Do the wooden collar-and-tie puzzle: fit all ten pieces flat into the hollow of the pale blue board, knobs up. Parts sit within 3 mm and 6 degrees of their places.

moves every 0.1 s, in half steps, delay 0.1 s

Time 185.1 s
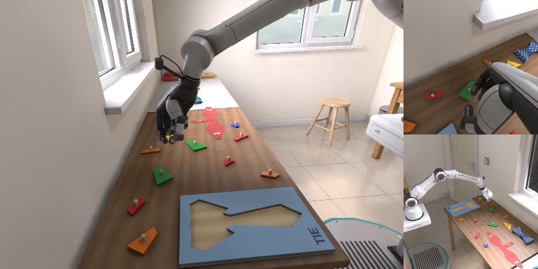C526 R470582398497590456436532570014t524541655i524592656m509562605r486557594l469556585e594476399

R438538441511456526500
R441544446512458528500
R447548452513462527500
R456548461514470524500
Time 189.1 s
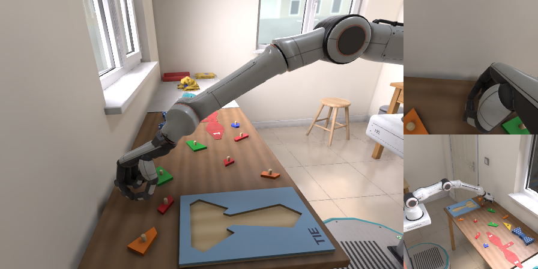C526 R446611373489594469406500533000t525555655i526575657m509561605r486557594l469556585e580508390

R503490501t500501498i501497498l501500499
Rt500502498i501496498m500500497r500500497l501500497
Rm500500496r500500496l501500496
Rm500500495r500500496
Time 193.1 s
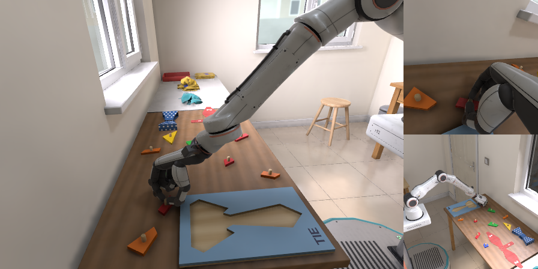C526 R469615373481595473419500558000t524550655i526580657m508561605r486557594l470556585e588487384

R503464501t500504498i500496497m500501497r500500496l500500497
R503468501i501495497m501500495
R504480502500500500500t501506498r500500496l501500496
R503490501i501494498m500500495r500500496l501501496
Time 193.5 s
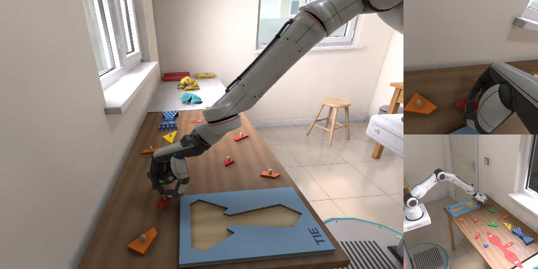C526 R468609373481595474419500558000t524551655i526578656m509562602r486557591l470556582e590483385

Rt501508497i501493497m500500496r500500496
R503498501m500500496r500500496l501501497
Rm500500496r500501496l500501497
R503496501m500500496r499501496l500501497
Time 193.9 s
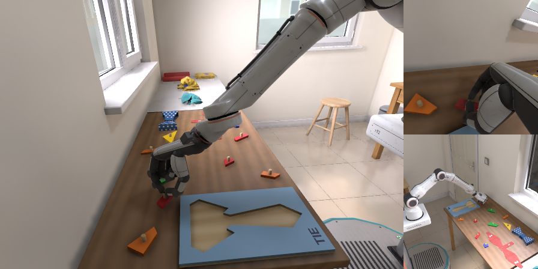C526 R469607373481595474419500558000t525551655i526578657m509562597r486557587l470557579e590482385

R504486500500502500500m500500496r499501496l500501497
R509476499500506500500m500501496r499501496l500501497
R525474495500520500500
R544480488500536500500m500502498r500502498l500501498
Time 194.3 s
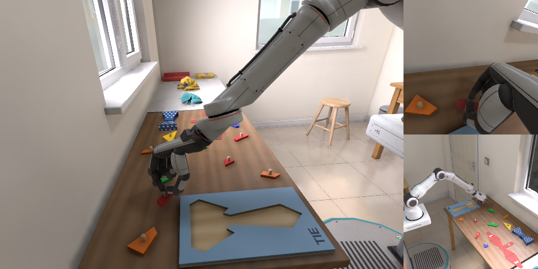C526 R469605373480595474420500560000t525551655i526578657m509562592r486558582l469558574e591480384

R558488485500548500500
R566496482500556500500
R572500481502560499500m500500499r499502499
R571502482502560499500
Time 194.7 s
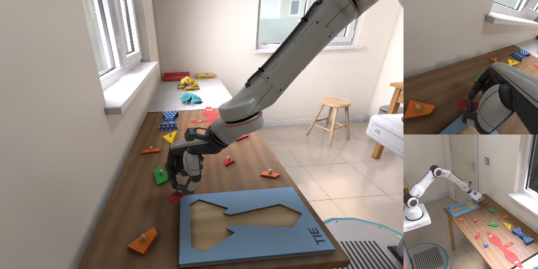C526 R480602371472594481445500583000t525551655i526578657m509564590r486559580l469559573e596475376

R571502482502562499500
R572502481501562497500
R571500479499562498500
R570500480499560498500
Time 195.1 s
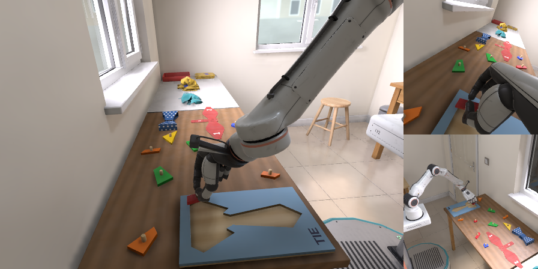C526 R495602367466594496488500599000t525551655i526578657m509564589r485561580l469559572e599476366

R568502481501560497500
R568502481501562497500
R567500480499560498500
R568500481499560498500
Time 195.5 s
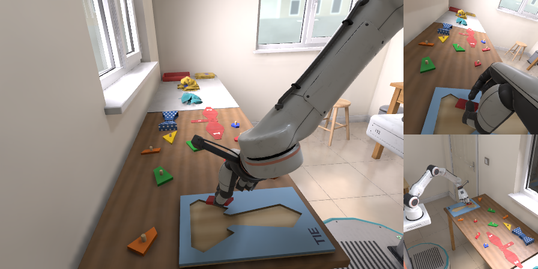C526 R510602364467594512533500594000t525551655i526578657m509564589r485561580l469559572e598481360

R566502482499560498500
R566502482499562498500
R566500482499560498500
R565500485499560498500
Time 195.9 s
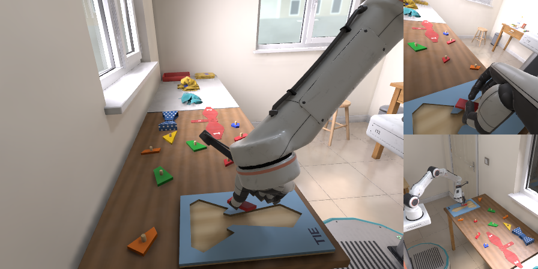C526 R524602360475594525571501570000t525551655i526578657m509564589r485561580l469559572e596486357

R556508488499550498500
R542516492498538497500
R523522496498522497500
R509524499499510498500
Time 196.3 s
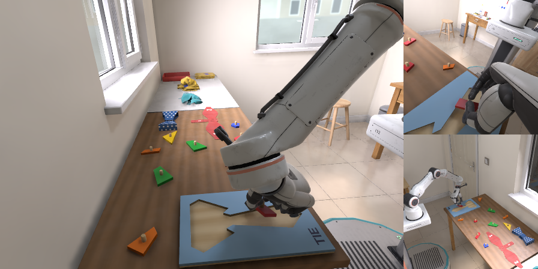C526 R536604357486594532592500540000t525551655i526578657m509564589r485561580l469559572e594489357

R504516502
R501504502
hold
hold
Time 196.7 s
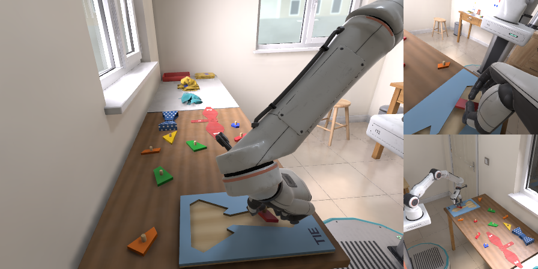C526 R537608357488594533593500536000t525551655i526578657m509564589r485561580l469559572e593492357

R501502502
R498506501
R496508500499500498500
R495508503
R497508502
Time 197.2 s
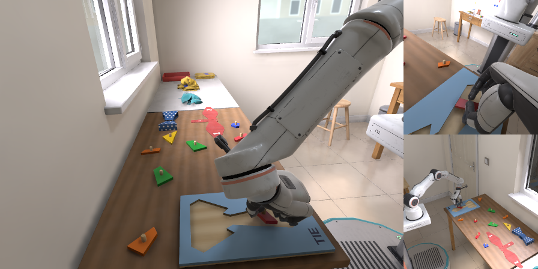C526 R537609357489594532593499536000t525551655i526578657m509564589r485561580l469559572e592494357

R501510502
R498508501
R491504501
R488502500
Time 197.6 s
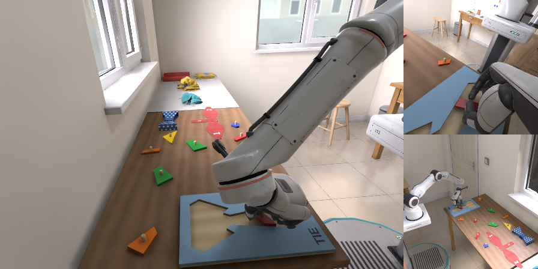C526 R536612357489594532593499536000t525551655i526578657m509564589r485561580l469559572e591496357

R491502501
R497502502
hold
R501498502
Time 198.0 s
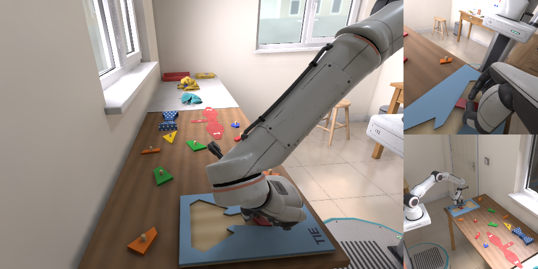C526 R534612357489594532593499536000t524551655i526578657m509564589r485561580l469559572e591499357

hold
Rt500506497i501494497
Rt500502499i500498499
R503500501t500499500i500501500
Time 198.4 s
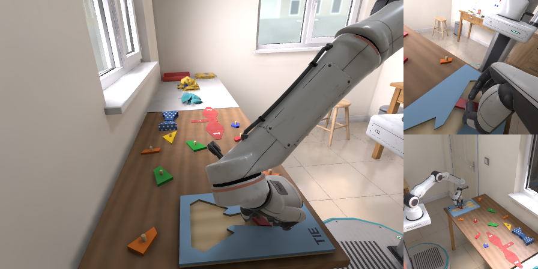C526 R534612357489594532593499536000t524551655i526578657m509564589r485561580l469559572e591499357

Rt500498500i500502500
Rt500497500i500503500
R501498502t500495500i499507500m500499504r500499502l500499502
R501496502t500491500i499511499m500498509r501496505l500499505
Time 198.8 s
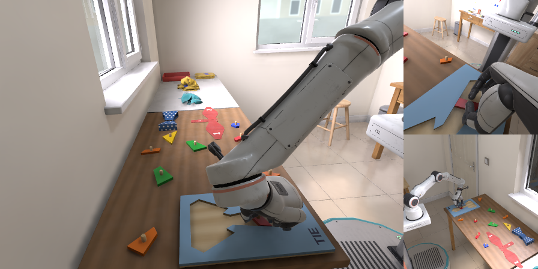C526 R534613357489594532593499536000t524550655i526579657m509564589r485561580l469559572e591499357

R501486502t500491500i499511499m500498512r500497508l500498506
R501472502t500495500m499499510r500499505l502496506
R496454500493498500500i499503500m499500507r500500503l502497505
R491446496485494497500m500501504r500500503l501499505
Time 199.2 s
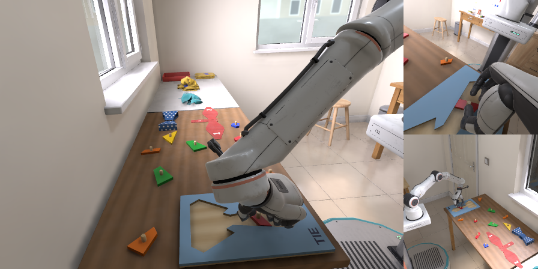C526 R534610357489594532593499536014t524541655i525591656m509561601r486557587l469557579e591497357

R481458491470486497500
R473480486458478495500r500500503l500500502
R466494481450476497500m500500501r500500503l501500502
R460500475446474503500r500500503
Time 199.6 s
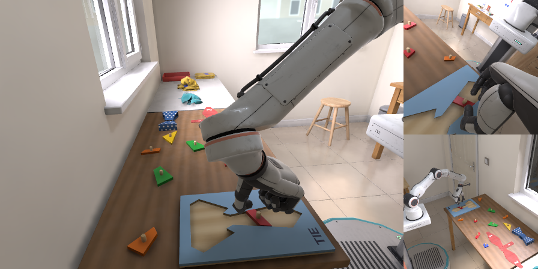C526 R529602353489599510589505545015t524541655i524592657m509562604r486557590l469555583e593488362

R453498474446474511500r500500503
R447494473446474515500
R439490475449476523500
R432484479450478529500
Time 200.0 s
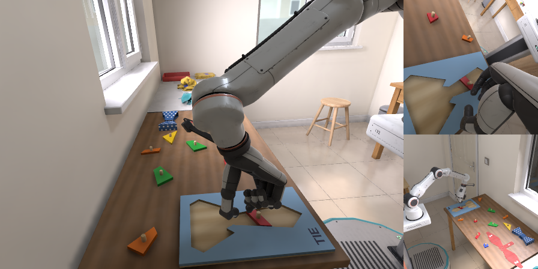C526 R519602345486594469578529555015t524541655i524592657m509562605r486557593l470555585e593483370

R425474486455480533500
R416468496459482540500
R407458508463486547500
R402452523467490551500
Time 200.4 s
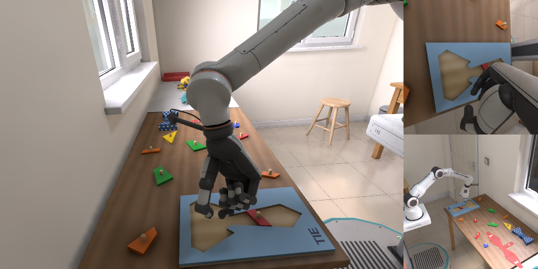C526 R501597339474573437558564550015t524541655i524592657m509562605r486557594l470555585e593479378

R404448538477494553500
R407446552484498551500
R416448566492504549500
R420450577497508546500
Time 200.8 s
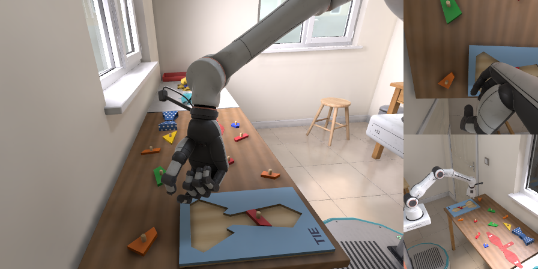C526 R479585345456546423527588538015t524541655i524592657m509562605r486557594l470555585e594476387

R429450585502510543500
R436456593507514540500
R446460598510516536500
R452462609513518534500
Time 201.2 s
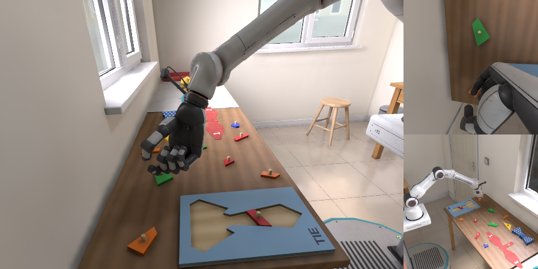C526 R461574362440530426500592538015t524541655i524592657m509562605r486557594l470555585e595474394

R463468612516520528500
R470470615519522524500
R478476617519524521500
R486480619520524518500
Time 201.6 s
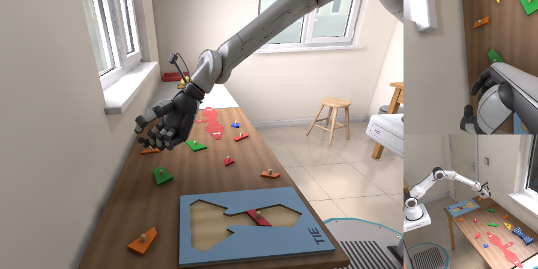C526 R451566387425523438485586549015t524541655i524592657m509562605r486557594l470555585e596472400

R497486622521524513500
R505488620522524510500
R512490620523526507500
R520496621521526504500
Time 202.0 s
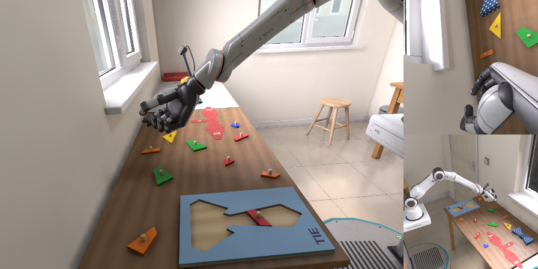C526 R449562414414523454486575565015t524541655i524592657m509562605r486557594l470555585e598471405

R526502617521526500500
R535508616521526497500
R542510612521528492500
R548512611520528491500
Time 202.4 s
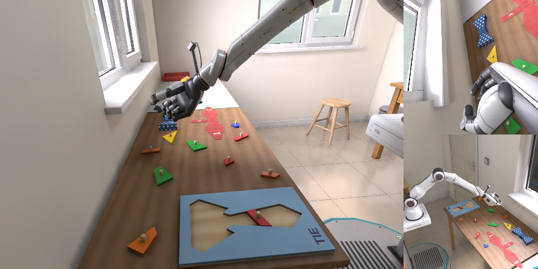C526 R453563441408529474498563578015t524541655i524592657m509562605r486557594l470555585e599470409

R556516604519526489500
R562520603518526487500
R565520596516524484500
R572524592514524480500
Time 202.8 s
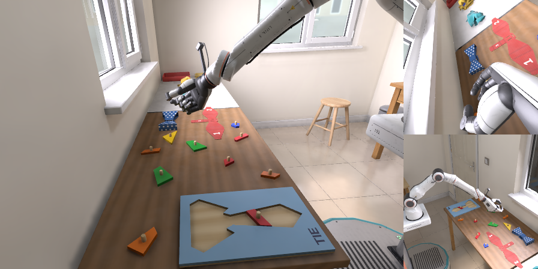C526 R463566463407537494515552584015t524541655i524592657m509562605r486557594l470555585e601470413

R579528588513524479500
R582530582512524477500
R586530575511524475500
R592534571507524473500
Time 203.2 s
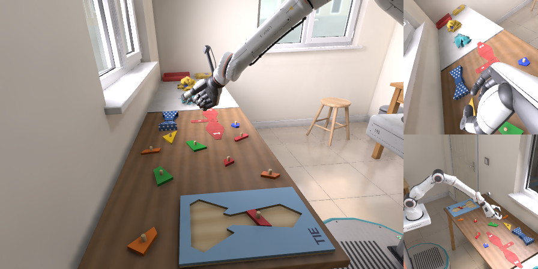C526 R481573486416552515538538584015t524541655i524592657m509562605r486557594l470555585e603470417

R595536563504522472500
R601540557503522470500
R603542549502520468500
R603542542500520468500
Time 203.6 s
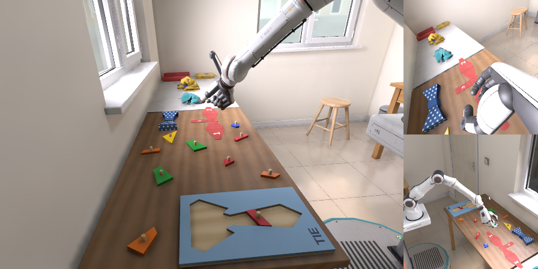C526 R502581502432567530558524578015t524541655i524592657m509562605r486557594l470555585e604470421

R607546532497518467500
R608550527495518468500
R602552519494518469500
R593554513492516470500
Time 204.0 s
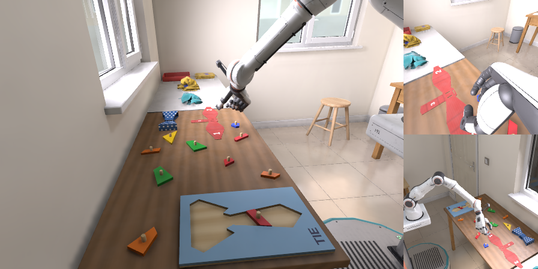C526 R526592510453581536571510570015t524541655i524592657m509562605r486557594l470555585e605471426

R575556505493510476500
R549550501496506486500
R526530497498504492500
R510510497
